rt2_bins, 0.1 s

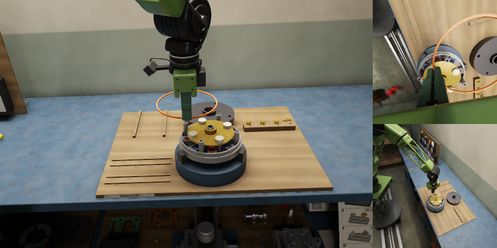R 773 -72 150, 0 0 -100, 84 54 0, 3. Base. Camera 218 -441 538, 71 48 -51, 54 -84 -4

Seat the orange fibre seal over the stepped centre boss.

0 122 112 129 128 128 128 255 128 128 128
